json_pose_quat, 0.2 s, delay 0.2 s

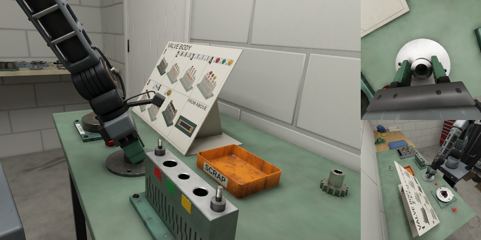R 429 -21 31, 39 -19 -90, -43 -90 0, 46. Camera 154 -492 297, 62 72 -33, 77 -64 4
{"arm": {"position": [0.429, -0.021, 0.031], "rotation": [0.050, 0.951, -0.214, 0.219], "gripper": 0.046}}

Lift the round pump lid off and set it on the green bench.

{"arm": {"position": [0.429, -0.021, 0.030], "rotation": [0.049, 0.951, -0.213, 0.219], "gripper": 0.064}}
